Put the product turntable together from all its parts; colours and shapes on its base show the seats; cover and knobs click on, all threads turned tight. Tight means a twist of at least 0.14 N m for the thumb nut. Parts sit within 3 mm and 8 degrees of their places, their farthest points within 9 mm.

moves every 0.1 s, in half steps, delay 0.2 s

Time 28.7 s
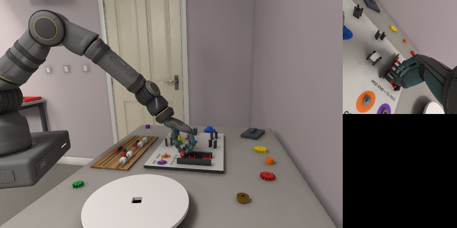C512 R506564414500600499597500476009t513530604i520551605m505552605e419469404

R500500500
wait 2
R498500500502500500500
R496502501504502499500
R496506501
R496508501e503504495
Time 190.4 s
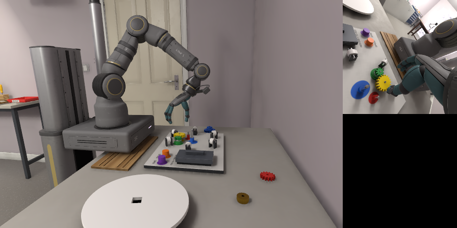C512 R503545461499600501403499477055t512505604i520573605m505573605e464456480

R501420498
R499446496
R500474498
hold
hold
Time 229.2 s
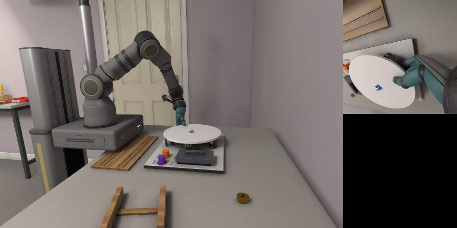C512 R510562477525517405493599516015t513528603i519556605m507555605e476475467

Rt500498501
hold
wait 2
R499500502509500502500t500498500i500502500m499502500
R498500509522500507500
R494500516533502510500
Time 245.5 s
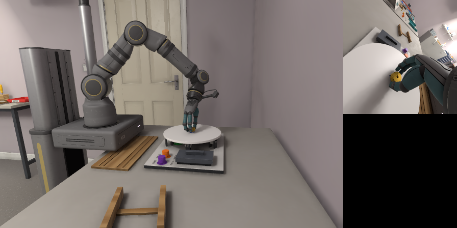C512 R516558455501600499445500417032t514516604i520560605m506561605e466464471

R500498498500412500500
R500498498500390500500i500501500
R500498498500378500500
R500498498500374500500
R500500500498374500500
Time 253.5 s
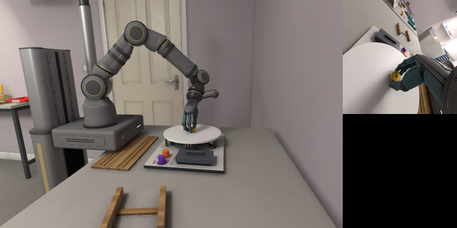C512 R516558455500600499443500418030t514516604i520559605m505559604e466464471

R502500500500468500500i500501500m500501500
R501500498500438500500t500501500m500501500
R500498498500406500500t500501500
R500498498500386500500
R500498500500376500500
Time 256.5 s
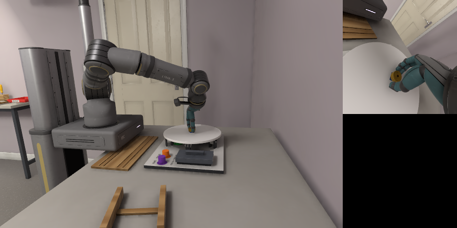C512 R516558455501600500473500596034t513516605i520562605m505563605e454491415

R499500502499390502500t500505500i500495500m500495500
R499498502498410500500m500495500
R499498502498444500500t500505500i500495500m500495500
R500498502498474500500t500504500i500495500m500495500
Rt499499500i500495500m500495500
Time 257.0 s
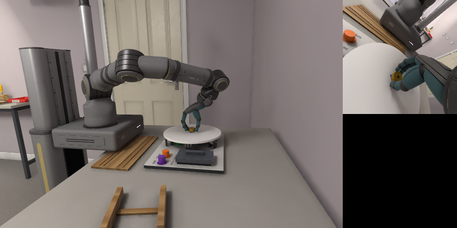C512 R516558455500600500409500541026t513520605i520558605m505558605e469495425

Ri500495500m500499500
R500498500500500500500t500504499i499499500m500498499
Rt501513497i499497499m500495498
R500500500502518500500t501517496i499495498m500493497
R500500500502542500500t501515496i499494498
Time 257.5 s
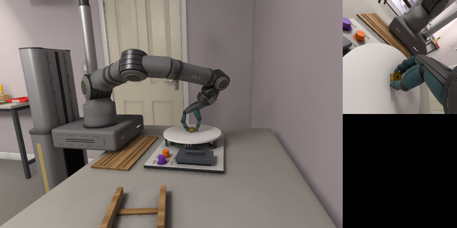C512 R516558455500600499407500535022t513520604i520555606m505556606e469495426

R500500498501574498500i499493498m500493497e462498462
R500500500500598500500
R500500500500612500500t502515496m500492497
R500500500502616500500t502517496i499492498
R500498500502618500500t502519495m499491497
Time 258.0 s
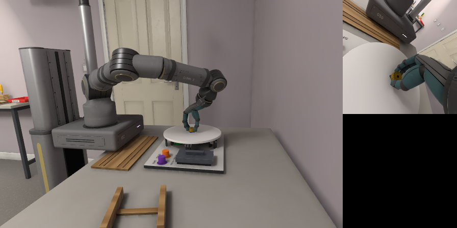C512 R516558455500600499442501582020t513522604i520555605m506555605e460493418

R500498498502618500500t502520494i498491497m499490496
R501500498502618500500e412446487
R502500500502618500500t503519494
R502500500502618500500
R502500500500616500500
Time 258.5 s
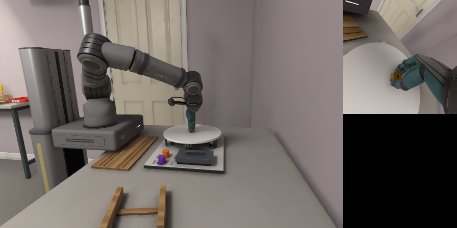C512 R516558455500600500533500594020t513522604i520555605m505555605e440481413

R500500500500616500500
R500500500500616500500t502516495i499492498m500492497
R500500498502602500500t501507498i500497499m500496499
R500500498500582498500t500499500i500501500m500499500
R501500498500552498500t500498500m500501500
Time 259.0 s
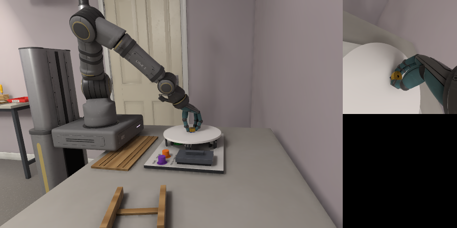C512 R516558455500600500595500531020t513522604i520555605m505556605e436457436

R501498498i499501500m500501500
Rt500497500i499502500m500502499
Rt501495500i500504500m500504500
Rt500495500i500506500m500505500
Rt500497500
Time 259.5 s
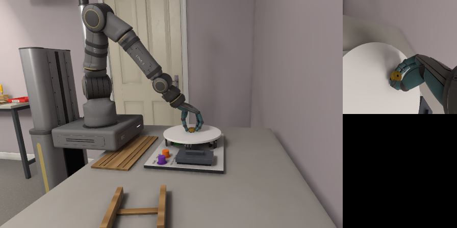C512 R516558455501600500600499509027t513519604i520559606m505559605e438453447

Ri500502500
hold
R502500501
hold
hold
hold
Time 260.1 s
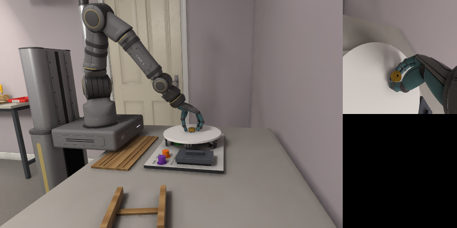C512 R517558455501600500600499509034t513516604i520563606m505563606e439453447

R500500500500476500500
R500502500500450502500
R501500498500420500500
R501498498500398500500
R501496498500386498500e490616369
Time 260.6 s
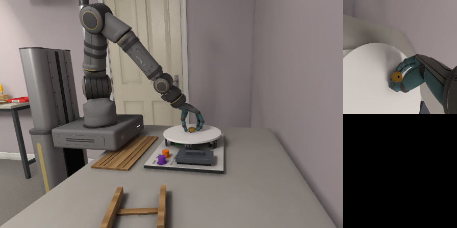C512 R516559455500600500596500528034t513516604i520563606m505563606e436459434

R501498496500384500500
R500500498500382500500
R500500500500382502500
R500500502500382502500
R499500502500382502500
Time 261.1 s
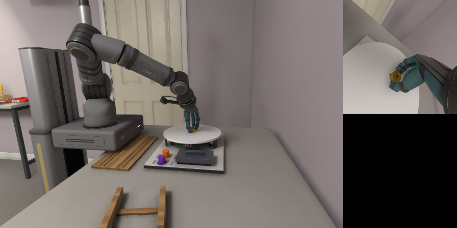C512 R517558455501600499536500593034t513516604i520563606m505563606e441484412

R498502500500382500500
R498500500498382500500
R498500500498382500500
R499498502498386500500t500503500i500496500m500497500
R499498502498402500500t500505500i500494500m500494500
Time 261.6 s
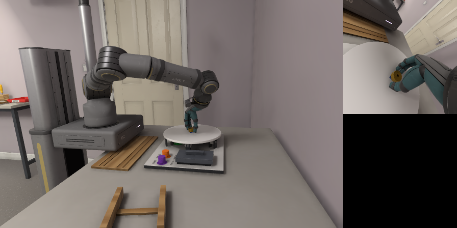C512 R517558455501600500445500584034t513516604i520563606m505563606e461495418

R500498500498422500500t500505500i500494500
R500498500498454500500t500504500i500494500m500494500
R500498500498480500500t500504500m500494500
Rt500499500i500499499m500494499
Rt500504499i499496499m500498499
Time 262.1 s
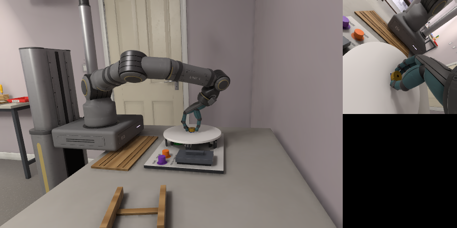C512 R517558455500600501406500535023t513520604i520557606m505556606e469496426

R500500498t500511497i499493498m500495497
R500500498500504500500t501519494i498490497m500492496
R500500498500524500500t501516496m500493497e490506486
R500498498500548500500t501516496m500492497
R500498498500580500500i499491498
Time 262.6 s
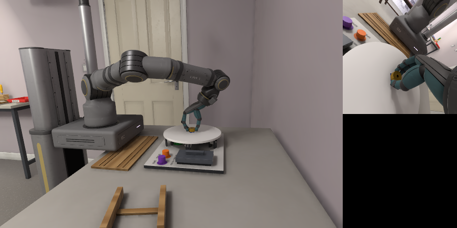C512 R516558455501600500407501536020t513522604i520555605m505555605e469496425

R500498498500602500500t502517495i499490498m499491497
R500498498502616500500t503518494i499490497
R500498498502618500500m499491496e414474451
R500500498502620500500
R500498498502620500500
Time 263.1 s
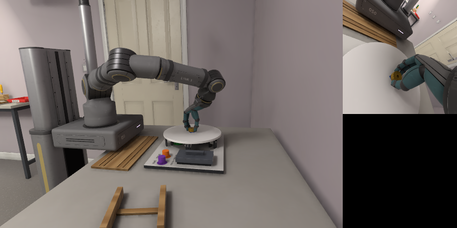C512 R516558455501600499453501588020t512522604i521555605m505555605e455492415

R500498498502620500500
R500498498502620500500
R500498500502620500500
R500498500502620500500
R500500500500620500500
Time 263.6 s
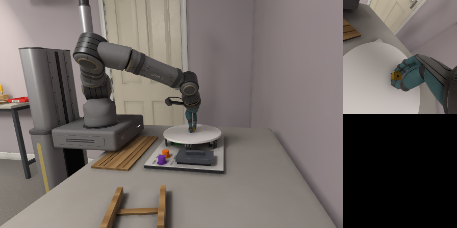C512 R517558455500600499544500590020t512523604i521555605m505555605e437477415

R500500500500616500500t503513497i498492498m500493498
R500500498500600500500t501505499i499497499m500498499
R500500498500578498500t500499500i500501500m500501500
R500498498500546498500t500499500i500501500m500501500
Rt500498500i500502500m500502500
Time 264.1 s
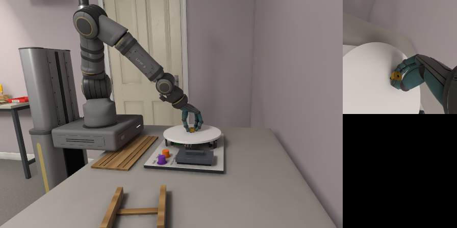C512 R517559455500600500598500522021t512522604i521555605m505556605e438454443

Rt501498500i500502500m500502500
Rt501495500i500506500m500506500
Ri500506500m500505500
Rt500497500i499504500
R500500498500496500500
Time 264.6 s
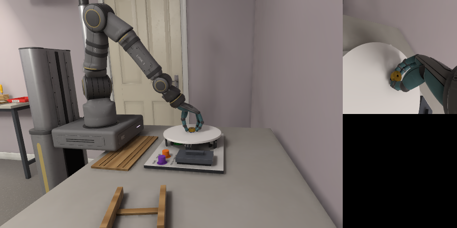C512 R516558455501600500600499508030t512518604i521560605m505560605e439453448

R500502500500478502500
R500502500500452502500m501500500
R502500500500420500500
R503496497500398498500
R503496495500386498500
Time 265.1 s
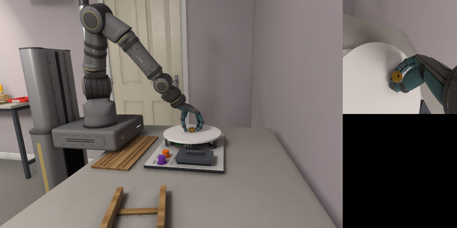C512 R516559455499600500596501527034t512516604i520563605m505563605e436458434

R501498496500382500500e515624395
R500500498500380502500
R500500502500380502500
R499502502500380502500
R499500502500380502500
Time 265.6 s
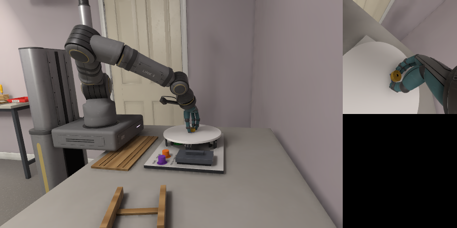C512 R517558455501600499537500593034t512516604i520563605m506563605e441485412

R498500500500380502500
R498500500498382500500
R498500500498382500500
R499498502498384500500t500502501i500497500m500497500e573520552
R500498502498400500500t500504501i500495500m500495500
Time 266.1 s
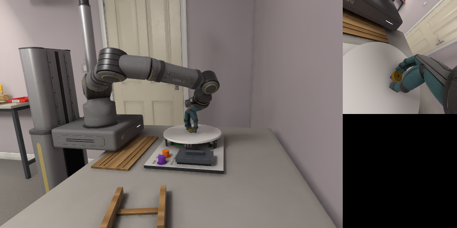C512 R517559455501600500445500584034t512516604i520563605m506563605e461495418

R500498500498422500500t500504500i500495500m500495500
R498498500498454500500t500506500i500495500m500495500
R498498500498480500500t500506500i500495500m500495500
Ri500495500m500499500
Rt500501500i500499500m500499500
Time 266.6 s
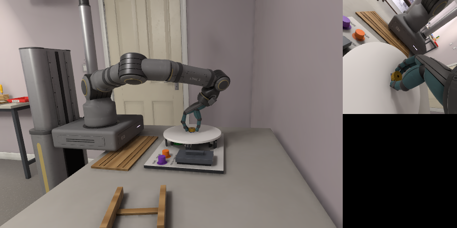C512 R516558455501600500406500534024t513520605i520557605m506557605e469497425

Rt501508498i499496499m499496498
R500500498500504500500t501515496i499493498m499492497
R500500498500522500500
R500498500500548500500t501515496i499492498m500492498
R500498500500580500500
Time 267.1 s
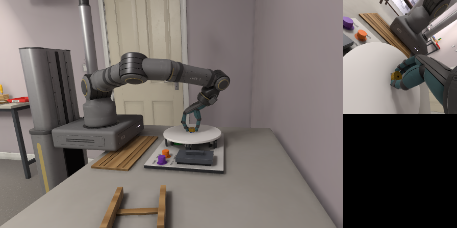C512 R516558455500600500407501537021t512522605i520555606m505556605e469497424

R500500500500604500500e440492451
R500500500500616500500m500492497
R500498500502620500500t502516495i499492497
R500498500502620500500t503518494i499491497m500490496
R500498500501620498500t503520493i498490497
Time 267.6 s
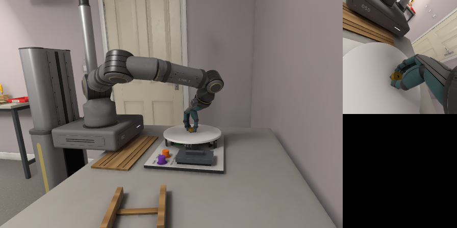C512 R516558455500600499461501592020t512522605i520555605m505555606e455494415

R500498498501620498500
R500498498502620500500m499490496
R500500500502620500500t503520494
R500500500500618500500
R500500500500618500500
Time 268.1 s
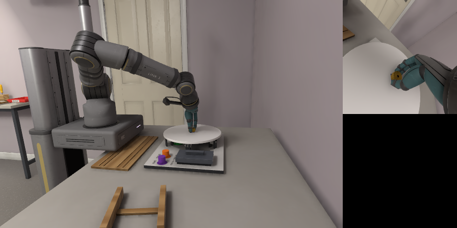C512 R516558455500600500554500584020t512523604i520555605m505555605e436478414

R500502500500616500500t502515496i499492498m500492497
R500500498500600500500t501505499i500497499m500497499
R500498498500578498500t500499500i500501500m500501500
R501498498500546498500t500499500i500501500m500501500
R501498498t500498500i499502500m500501500
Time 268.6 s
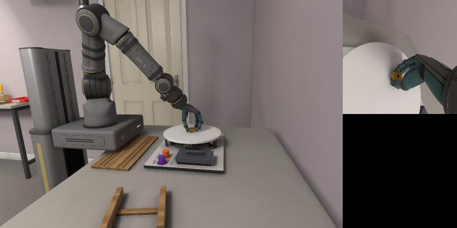C512 R516559455500600500599500516022t512522605i520556606m505557606e438454444

Rt500498500i499502500m500502500
R500498498498500500500t501495500i499506500m500505500
Ri500506500
Ri500504500
Rt500499500
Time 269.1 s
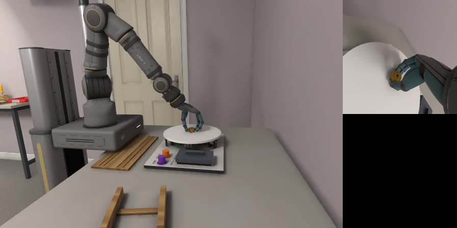C512 R516558455500600499600500507032t513517605i519562606m505561606e439452449

R500502500500496500500
R500502500500476502500i500499500
R500502500500450502500
R501498498502418501500
R501498498502396500500
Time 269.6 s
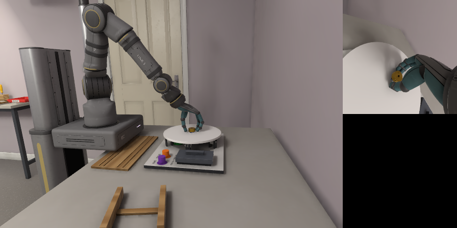C512 R516559455499600499598501521034t513516605i520563606m505562606e438455442

R503496495501384498500m500501500
R503498497500380498500
R502500500500380500500
R500502500500380502500
R498500500500380502500
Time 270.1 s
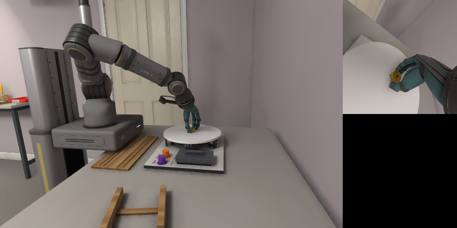C512 R517558455501600499545501589034t513516605i520562606m505563606e437483412

R498500500500380502500
R499500502499378502500
R499500502499378502500
R499500502498378500500
R499500502498382500500t500503500i500496500m500497500
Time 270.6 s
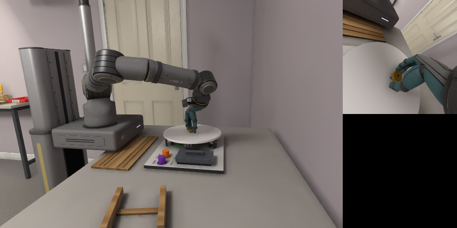C512 R517558455501600500452500587034t513516605i520562606m505563606e457496415

R498498500498398500500t500506500i500494500m500494500
R500496500498422500500i500494500e537508534
R500498500498454500500t500505500i500494500m500494500
Rt500500499i500494500m500494500
Rt500501499i500498499m500499499
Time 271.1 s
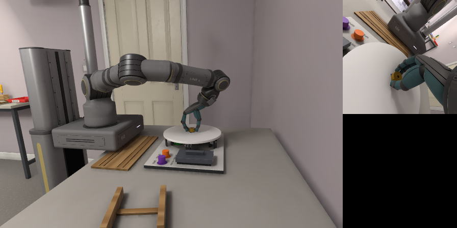C512 R516558455500600500406500533024t513521605i520557606m505557606e469499424

Rt500509498i500496498m500497498
R500498500500500500500t501517496i499493497m500494497
R500498500500504500500t501520494i499491497m500492497
R500498500500524500500i499491497m500492497
R500498500500550500500i498490497m499492497
R500498500500582500500m499491497
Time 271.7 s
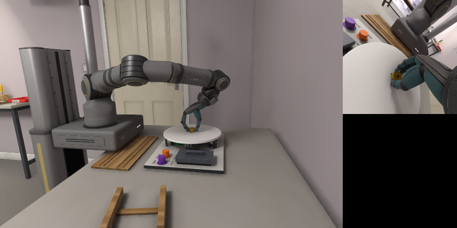C512 R516559455500600500405500533020t513522604i520555605m505556605e469499424

R500498500502604500500
R500498500502618500500
R500496500502620500500e413476447
R500498500500622500500
R502498500500622500500
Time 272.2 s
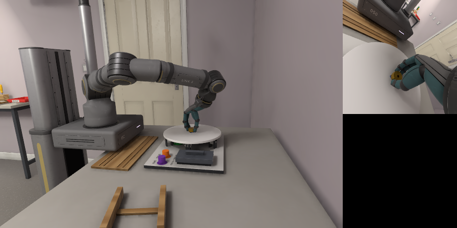C512 R516559455500600500452501588020t513523604i520555605m505556605e455495414

R502498500500622498500
R502498500501622498500
R502498500501622498500
R502498500502620500500
R502498500500620500500
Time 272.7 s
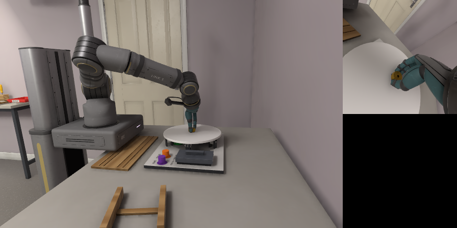C512 R516559455500600499546501589020t513523604i520555605m505556605e436479413

R502500500500618500500t501514496i499492498m500493497
R501500498500602498500t501505499i500497499m500498499
R501498498500580498500t501499500i500501500m500501500
R501496496500548498500t501498500i500501500
Rt500498500i499502500m500501500
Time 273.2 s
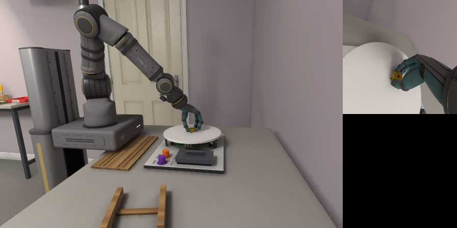C512 R516559455499600500598501519021t512522604i520556605m505557605e439454445

R501498498t500498500i499502500m500502500
Rt500495500i499505500m500505500
R502498500i500505500
Ri500503500
R502500500500496500500m501501500
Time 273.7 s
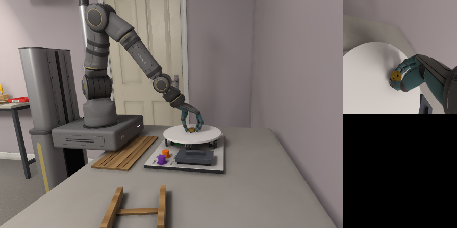C512 R516558455500600500600500504029t512518604i519560605m505561605e439452451

R500502500500476500500
R500502500500450502500
R500500500500418502500
R501496498502394500500
R503496497501382498500i501500500
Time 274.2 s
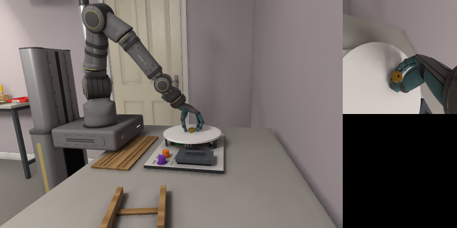C512 R516559455499600499597501524034t512516604i520563605m506562605e437458435

R503496495501378498500
R502500500500378500500
R500502502500376502500
R499502502500376502500
R496502501500376502500
